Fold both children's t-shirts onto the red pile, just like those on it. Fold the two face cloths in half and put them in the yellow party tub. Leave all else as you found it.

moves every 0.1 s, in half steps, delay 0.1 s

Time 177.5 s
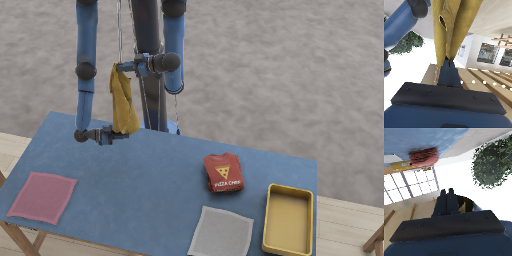C550 R426870549598513512488500599006e373811603 L427759550404525513487500401002e483814583

hold
hold
R500500500
hold
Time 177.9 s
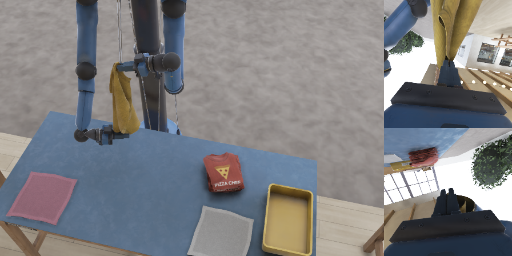C550 R426870550598513512488500599006e373811604 L427759550404525513487500401002e483814583

hold
hold
hold
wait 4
R492496502507506501500 L512504498500498500500
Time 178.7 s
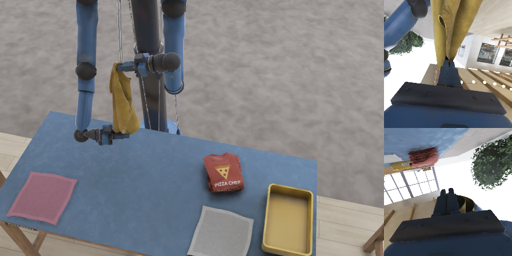C550 R426870549598513512488500599006e373811603 L427759550404525513487500401002e483814583

R481490503518510499500 L527508495500496500500
R475484509525514500500 L539512492498492501500
R473478508530518502500 L547514490498490501500
R471476509532520501500 L549518489500492500500
